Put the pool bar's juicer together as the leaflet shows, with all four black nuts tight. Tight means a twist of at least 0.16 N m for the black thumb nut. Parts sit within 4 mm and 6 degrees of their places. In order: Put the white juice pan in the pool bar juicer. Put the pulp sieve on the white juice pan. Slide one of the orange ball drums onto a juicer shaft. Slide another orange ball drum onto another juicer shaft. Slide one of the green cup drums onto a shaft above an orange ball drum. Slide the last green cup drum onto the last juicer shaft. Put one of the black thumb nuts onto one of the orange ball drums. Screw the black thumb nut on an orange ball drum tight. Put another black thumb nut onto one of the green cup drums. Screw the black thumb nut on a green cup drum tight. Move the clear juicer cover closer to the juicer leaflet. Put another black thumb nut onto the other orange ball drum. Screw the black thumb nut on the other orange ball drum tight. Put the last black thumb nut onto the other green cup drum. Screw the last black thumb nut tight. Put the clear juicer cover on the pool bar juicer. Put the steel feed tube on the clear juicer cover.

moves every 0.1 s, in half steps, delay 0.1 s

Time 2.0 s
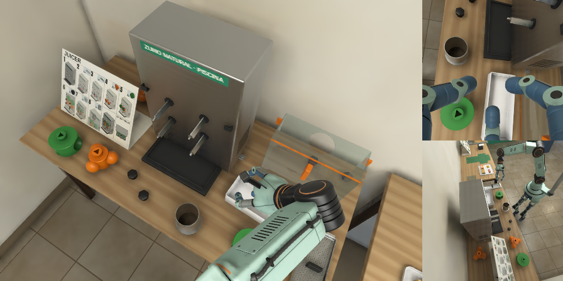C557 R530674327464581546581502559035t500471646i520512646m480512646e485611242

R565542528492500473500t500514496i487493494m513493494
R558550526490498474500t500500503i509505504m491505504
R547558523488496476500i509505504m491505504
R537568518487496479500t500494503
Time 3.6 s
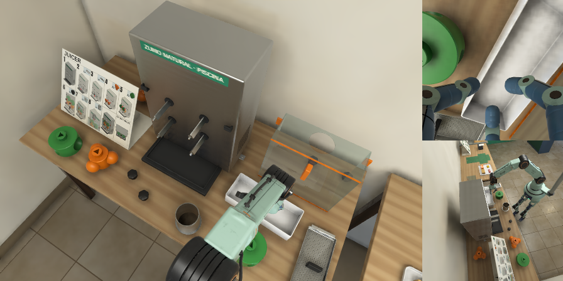C557 R549740335504600506559493580034t500475647i521512647m479512647e499637270

R500542500
R500518500500500500500
hold
R499500498
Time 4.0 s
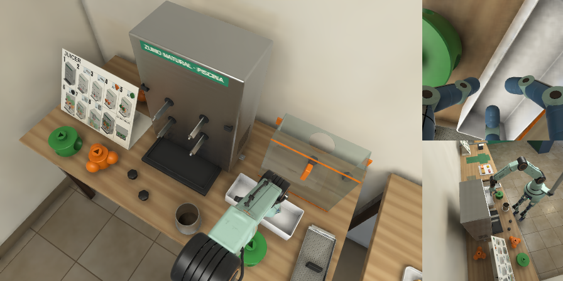C557 R549746335504600505559493581034t500475647i521512647m479512647e500639271

hold
R500500500
E490508
E465528
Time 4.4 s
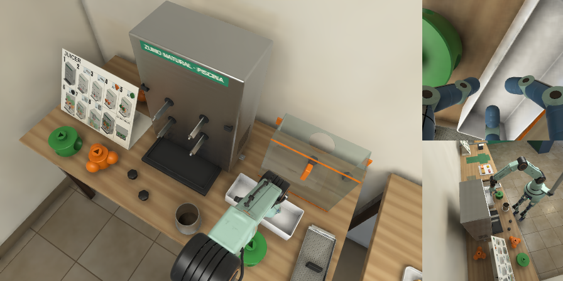C557 R549746335504600506559493581034t500475647i521512647m479512647e500639271

E437551
E420565
E427560
E453539
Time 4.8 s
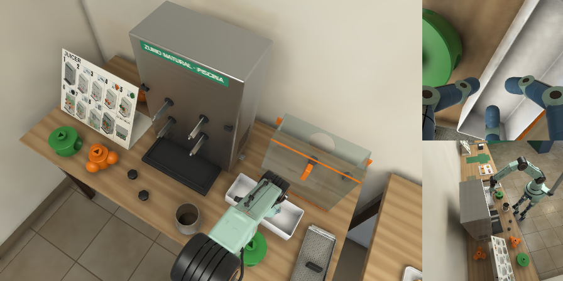C557 R549746335504600506559493581034t500475647i521512647m479512647e500639271

hold
hold
hold
hold
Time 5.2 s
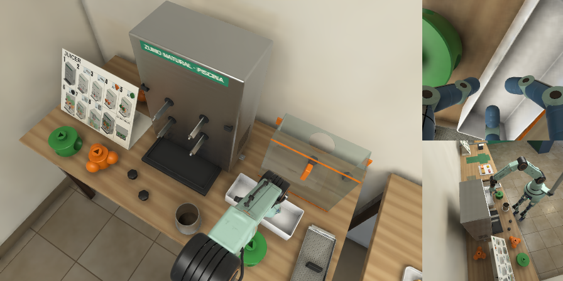C557 R549746335504600506559493581034t500475647i521512647m479512647e500639271

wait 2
R497524505500498500500
R493546511
R493548511
R496540508
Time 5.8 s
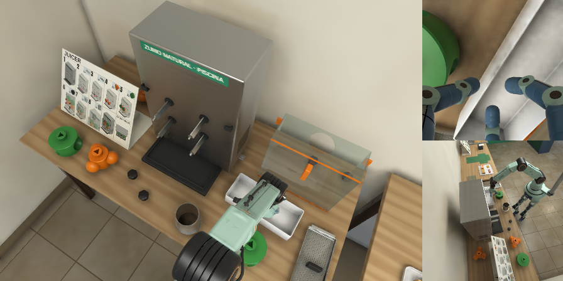C557 R548752336504600505558493581034t500475647i521512647m479512647e501643274

R498536501
R500532500
R500520500
hold
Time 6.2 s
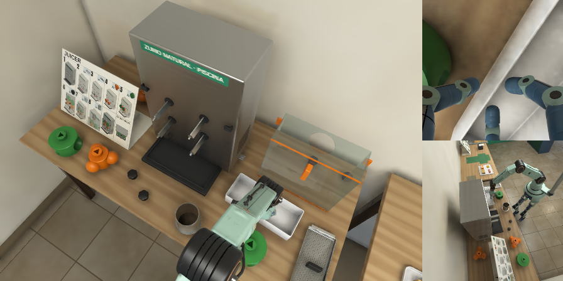C557 R548759336504600505558493581034t500475647i521512647m479512647e502646276

hold
Rt500505500i496498500m504497500
hold
Rt500505500i495497500m505497500
Rt500505500i495497500m505498500
